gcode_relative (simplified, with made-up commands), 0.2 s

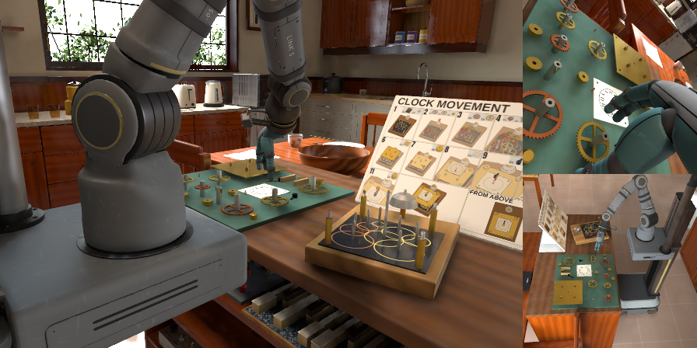R 414 121 114, 1 3 -100, 50 86 3, 65, tips 13 1 105, 20 78 106, 5 78 106. Base. Camera -147 -468 323, 66 71 -26, 74 -68 1

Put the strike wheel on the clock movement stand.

G91 G1 X-15.9 Y24.3 Z-15.1 A0.2 B0.0 C8.3 S64.2
